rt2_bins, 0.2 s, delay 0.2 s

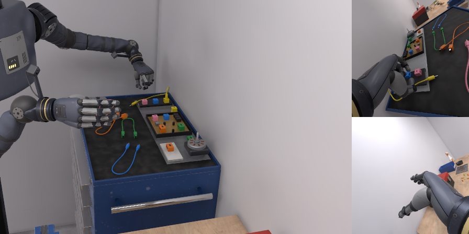R 542 -209 377, 76 65 -4, 63 -72 28, 96, tips 15 -12 123, 21 106 124, 4 106 125, -13 107 122, -28 104 102. L 351 583 68, 18 -20 -96, -76 59 -27, 11, tips 17 -28 106, 18 -65 108, 7 -43 74, -9 -40 66, -21 -39 59. Base. Camera 960 -1114 841, -23 86 -45, 96 28 6

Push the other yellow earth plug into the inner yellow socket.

0 128 128 128 128 128 128 0 128 128 128 128 128 128 128 128 128 128 128 128 128 128 128 128 128 127 127 128 127 227 128 128 128 128 128 128 128 128 128 128 128 128 128 128 128 128 128 128
